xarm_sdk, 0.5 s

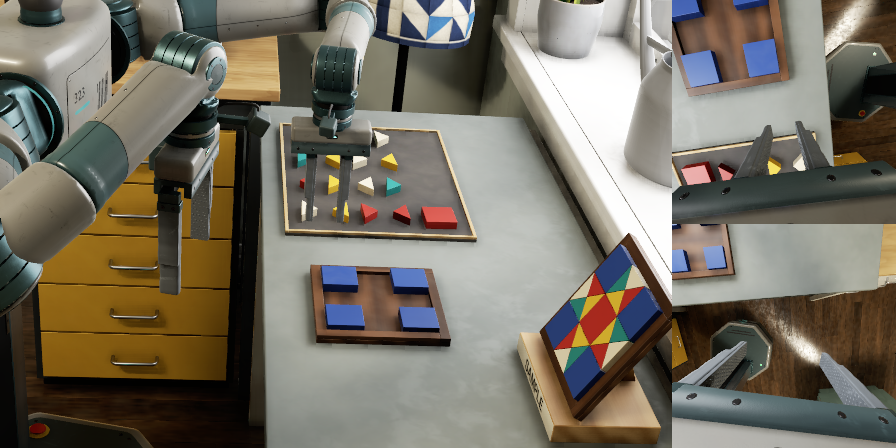R 380 -352 227, 0 0 -100, 0 -100 0, 128. L 495 110 68, 0 -1 -100, -98 -21 0, 40. Camera 707 -1547 967, -10 87 -48, 98 16 8
right.set_servo_cartesian([380.5, -352.2, 227.1, -179.9, 0.2, -0.1])
right.set_gripper_position(850)
left.set_servo_cartesian([494.8, 109.9, 68.0, -179.8, -0.4, -77.9])
left.set_gripper_position(268)

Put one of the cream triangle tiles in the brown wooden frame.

right.set_servo_cartesian([380.3, -351.6, 227.4, -180.0, 0.1, -0.1])
left.set_servo_cartesian([457.7, 202.0, 55.7, -179.9, 0.2, -78.7])
